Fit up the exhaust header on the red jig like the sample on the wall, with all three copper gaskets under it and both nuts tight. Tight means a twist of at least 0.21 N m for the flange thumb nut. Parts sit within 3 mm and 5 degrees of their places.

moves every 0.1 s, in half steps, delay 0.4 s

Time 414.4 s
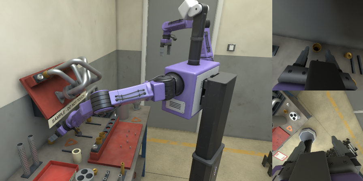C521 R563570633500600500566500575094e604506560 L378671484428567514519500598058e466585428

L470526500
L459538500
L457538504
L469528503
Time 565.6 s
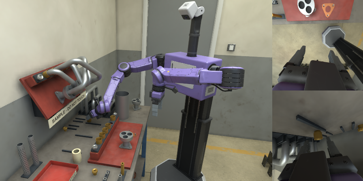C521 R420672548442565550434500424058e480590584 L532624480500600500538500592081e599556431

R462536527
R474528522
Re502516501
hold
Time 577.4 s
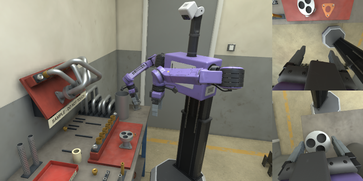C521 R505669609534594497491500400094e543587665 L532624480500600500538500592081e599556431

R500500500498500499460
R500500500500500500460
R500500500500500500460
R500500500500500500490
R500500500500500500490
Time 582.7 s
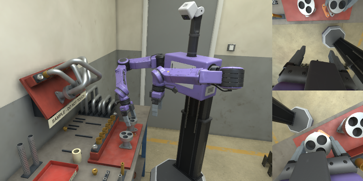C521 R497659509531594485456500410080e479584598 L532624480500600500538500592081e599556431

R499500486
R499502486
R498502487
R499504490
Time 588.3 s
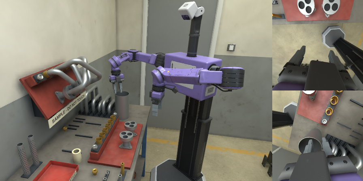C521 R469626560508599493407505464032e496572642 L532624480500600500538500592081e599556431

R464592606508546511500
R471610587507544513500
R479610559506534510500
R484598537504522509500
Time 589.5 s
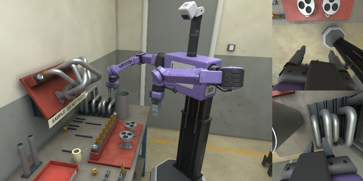C521 R453650598493600502402493518032e514580657 L532624480500600500538500592081e599556431

R499538502
R496554503500502500500
R497558501
R496560503
R496560503
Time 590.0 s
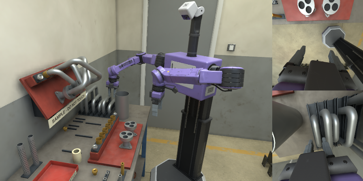C521 R453652598493600502402492518032e514580657 L532624480500600500538500592081e599556431

R497560501
R497556501
R499540502
R499522502
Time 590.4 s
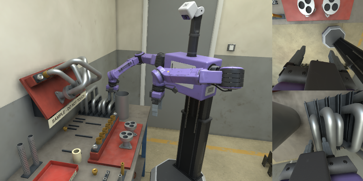C521 R453660598493600502402493519032e512580656 L532624480500600500538500592081e599556431

hold
hold
hold
R500500500500500500468
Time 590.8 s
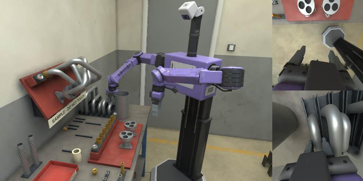C521 R452669599493600502402493519032e509579653 L532624480500600500538500592081e599556431

hold
hold
hold
hold
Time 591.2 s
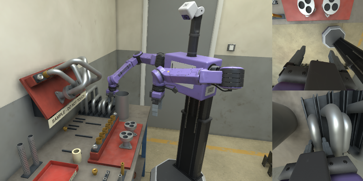C521 R452670599493600502402492519032e508579653 L533624480500600500538500592081e599556431

hold
R500472500
R500444500
R501418498
R503406499
R501402498
R499400497
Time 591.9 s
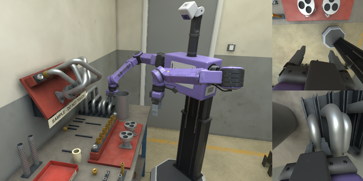C521 R452669599493600502402493519027e509579653 L532624480500600500538500592081e599556431

R500392491
R504382477500502500500
R507374454501508498500
R511374431503514499500
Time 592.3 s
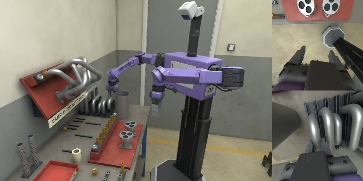C521 R452656598492600502402492519027e513580656 L532624480500600500538500592081e599556431

R514382407503522499500
R516394392504528502500
R517406379504532502500
R521418370504534502500
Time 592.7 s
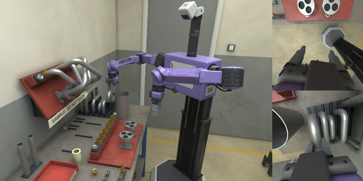C521 R453639596493600501402492520027e513580657 L532624481500600500538500592081e599556431

R523434362504534502500
R526450357504534502500
R527472352501534503500
R528494351501534503500e435462377
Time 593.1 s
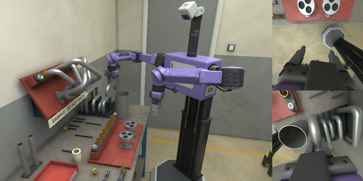C521 R455622580493600504406492533027e503575649 L532624480500600500538500592081e599556431

R526516350499534502500
R526532350499534502500
R523542351497534501500
R520546351496534503500
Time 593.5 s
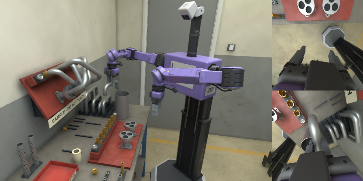C521 R458613559493599508414490550027e490566633 L532624480500600500538500592081e599556431

R519550353495534502500e482504362
R519552353495534502500e491514363
R518556355495534502500e501522361
R517558354495534502500e512524358
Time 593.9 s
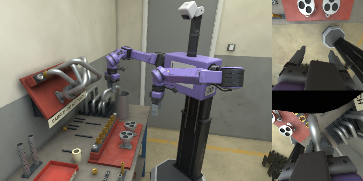C521 R461616535494599510425489565027e481562612 L532624480500600500538500592081e599556431

R516558356495534502500e523530355
R516560356494532499500
R517562357494528499500
R515564362496522500500
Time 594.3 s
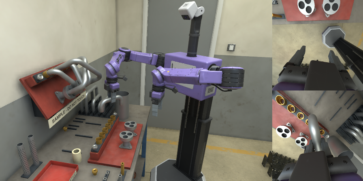C521 R464624512495599510438489578027e479563590 L532624480500600500538500592081e599556431

R512560379
R510552403496508503500
R507536438
hold
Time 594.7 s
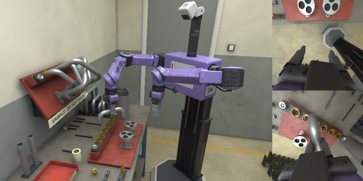C521 R466633490497600509453491588027e483567567 L532624480500600500538500592081e599556431

hold
hold
hold
hold
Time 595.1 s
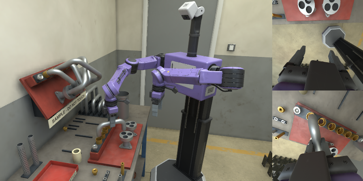C521 R468642473498600508459492591027e494574548 L532624480500600500538500592081e599556431

hold
R499500502
R496504503
R496510503
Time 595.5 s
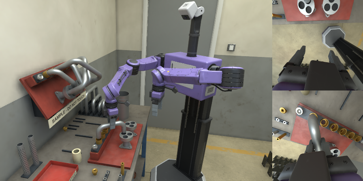C521 R468643472497600507459493591027e495575547 L532624480500600500538500592081e599556431

R496512503
R497514501
R499514502
R500514500e502516496
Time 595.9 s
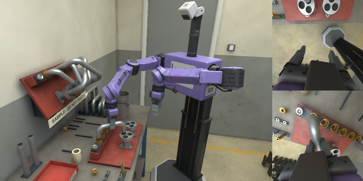C521 R468643472497600507459493591027e495575547 L532624480500600500538500592081e599556431

R500514500
R500514500
R500516500
R500516500
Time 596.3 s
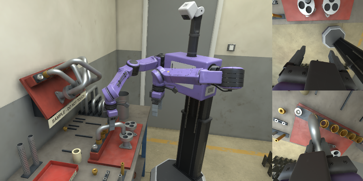C521 R467646472497600507459492591027e496577546 L532624480500600500538500592081e599556431

R500516500
R499514502
R499514502
R499512502
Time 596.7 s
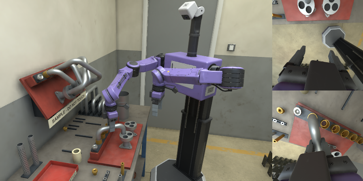C521 R468648472498600507459493591027e496579546 L533624480500600500538500592081e599556431

hold
hold
hold
R498500499
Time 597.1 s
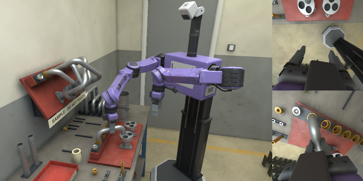C521 R468650472497600507459493591027e496580546 L532624480500600500538500592081e599556431

hold
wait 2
R498502499500500500514
R497502501500500500509
R500502500
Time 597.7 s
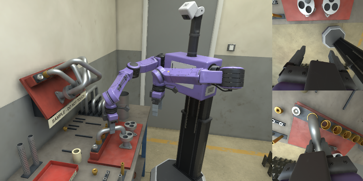C521 R468651472497600507459492591027e497580546 L533624480500600500538500592081e599556431

hold
hold
hold
hold
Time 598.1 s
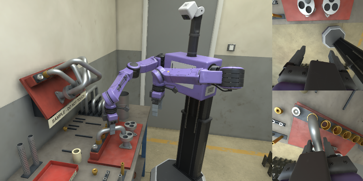C521 R467651472497600507459492591036e497580546 L532624480500600500538500592081e599556431

R501474498
R501452498
R499438502
R498442512
R490448543500496500500
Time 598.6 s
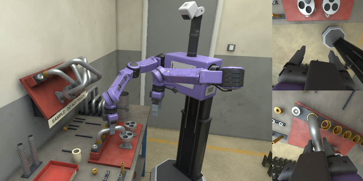C521 R468651472497600507459492591036e497580546 L533624480500600500538500592081e599556431

R479454575501492503500e438462591
R469460611502484508500e426460621
R463464633503474511508e430462639
R460470647506468515500e441466652
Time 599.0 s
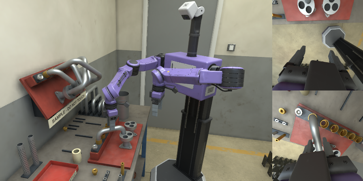C521 R468644472497600507459493591036e495576547 L533624480500600500538500592081e599556431

R460474651506464517500e454474650
R459480653508464518500e467480646
R457482652509464516500e480488651
R456484654511464517500e492492646
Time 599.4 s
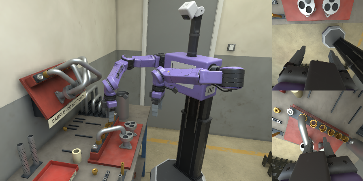C521 R463637486493599507453490588045e485569563 L532624480500600500538500592081e599556431

R456486654512464516500e503504648
R456490654512464516500
R455494651513464514500
R454502650512464511500
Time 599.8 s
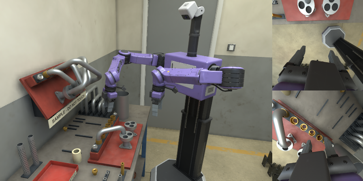C521 R457633509482598508438483577044e479566587 L533624480500600500538500592081e599556431

R452512649513466509500
R449520650514466508500
R449524650514466508500
R447524649512466507500
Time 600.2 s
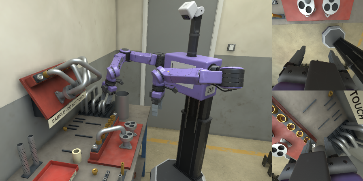C521 R450631533472596508427473562044e480566610 L532624480500600500538500592081e599556431

R450524648513466505500
R451524647513466505500
R451526647513468505500
R449528646511472504500
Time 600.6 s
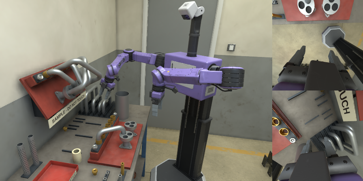C521 R443634556466594508418466546044e488570630 L532624480500600500538500592081e599556431

R450528641510478503500
R455528623
R463528601e535506528
R476520564
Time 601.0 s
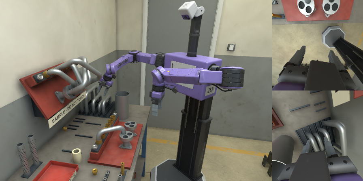C521 R435637579462592508412461527044e499575646 L532624480500600500538500592081e599556431

hold
R495502513
hold
hold
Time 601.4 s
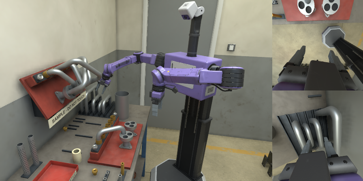C521 R428642599460592507410460518044e508578653 L532624481500600500538500592081e599556431

hold
hold
R493518501
R486534501
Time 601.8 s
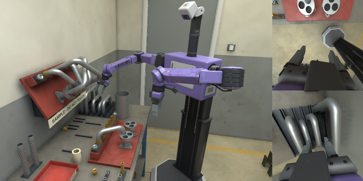C521 R426643604460591508410459517044e510578654 L532624480500600500538500592081e599556431

R480548503
R477554504
R477556505
R477554504
R477554504
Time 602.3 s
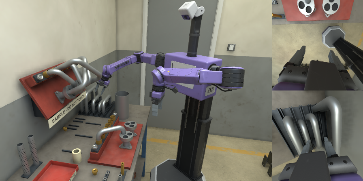C521 R425645604460591508410459517044e509578654 L533624480500600500538500592081e599556431

R478550502
R483536502
hold
hold
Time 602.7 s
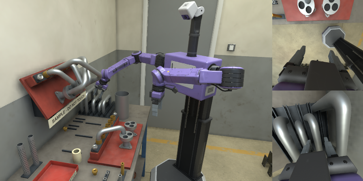C521 R421655604460591508410460517044e505577651 L532624480500600500538500592081e599556431

R500502500
hold
R500500500500500500460
R500500500500500500460
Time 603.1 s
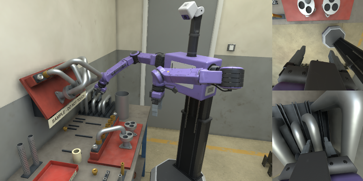C521 R418661605460591508410460517044e501577648 L532624480500600500538500592081e599556431

R500500500500500500464
hold
hold
hold
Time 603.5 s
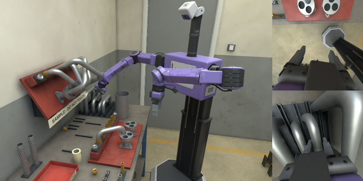C521 R418661605460591508410459517027e501577648 L532624480500600500538500592081e599556431

R500472500
R500444500
R501418498
R503406499
R503402499
R500402500
R500404500
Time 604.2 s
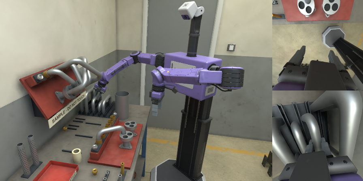C521 R418658605460591508410460517027e502577649 L532624480500600500538500592081e599556431

R500410500
R500428500
R502448496
R509464487500498500500
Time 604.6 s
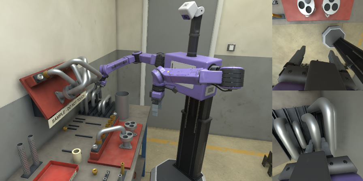C521 R419645605460591508410459517027e505577651 L532624480500600500538500592081e599556431

R520470472500496500500
R541468443499488497500
R563466416501478494500
R578466392502466492500
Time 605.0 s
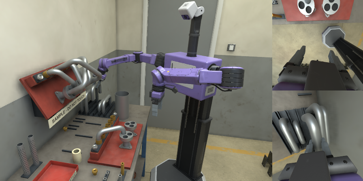C521 R419632605460591508410459517027e506577652 L532624480500600500538500592081e599556431

R585468383503458490500
R588468377501454489500
R591470377501452489500
R591472377500450491500
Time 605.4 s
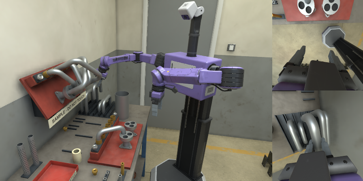C521 R423627598461592506409461513027e506577652 L532624481500600500538500592081e599556431

R593472378500450491500
R593472378498448492500
R593472378497448494500
R591474377497448496500
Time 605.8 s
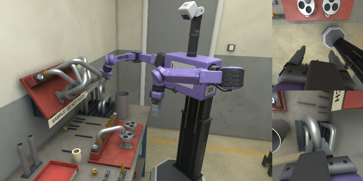C521 R436622579465594498407465491027e503575649 L532624480500600500538500592081e599556431

R588478373496450498500e451478439
R582488367496450498500
R574500362496450498500
R560512357496448500500
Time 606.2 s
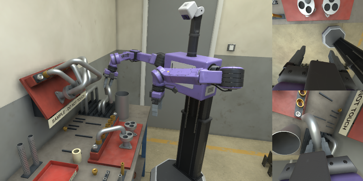C521 R448619563470595491410469469027e497572644 L532624480500600500538500592081e599556431

R548524355495448502500
R537532354491448504500
R533538354491450504500
R528542353490450506500e467516386
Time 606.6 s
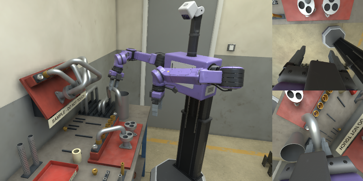C521 R463616540476595481423469444027e489568633 L532624480500600500538500592081e599556431

R526544354491450509500e473526383
R522548352491452509500
R521552359491458509500
R518550377492468507500
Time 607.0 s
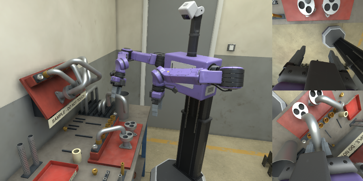C521 R469621518481594472442467426027e482566617 L532624480500600500538500592081e599556431

R513544402493480505500
R509530439
hold
R502506488
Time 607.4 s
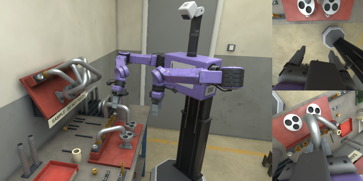C521 R472627498485593465461463416027e478570598 L532624480500600500538500592081e599556431

hold
hold
hold
hold
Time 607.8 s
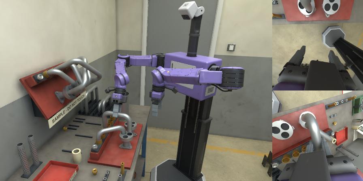C521 R474634483487591461472459413027e478573587 L532624480500600500538500592081e599556431

R501500498
R503504499500498500500e499510497
R504508497
R504510497
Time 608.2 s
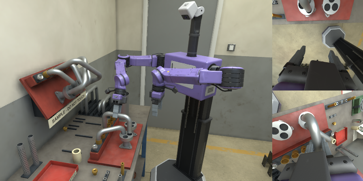C521 R474634482487591461472459413027e478573587 L532624480500600500538500592081e599556431

R502510496
R501510498
R502512501
R502512501
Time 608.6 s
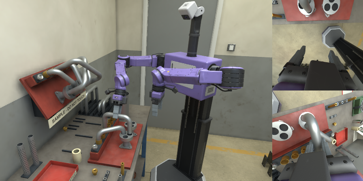C521 R474635482488591461473459413027e478574587 L532624480500600500538500592081e599556431

R502514501
R502514501
R500514500
R500512500
